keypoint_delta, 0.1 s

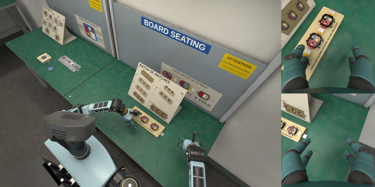R 283 906 311, 14 82 55, 97 1 -25, 87, tips 19 -52 131, 19 52 131, -19 52 131, -19 -52 131. L -26 1010 493, 56 82 -12, -20 0 -98, 112, tips 19 66 131, 19 -66 131, -19 -66 131, -19 66 131. Base. Camera 1891, 0 81 59, 100 0 0

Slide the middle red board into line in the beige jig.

R500500500504500499496500501t500500500i500500500m500500500r500501500 L500509499500502503500500503t500499500i500500500m500500500r500500500 B500500500
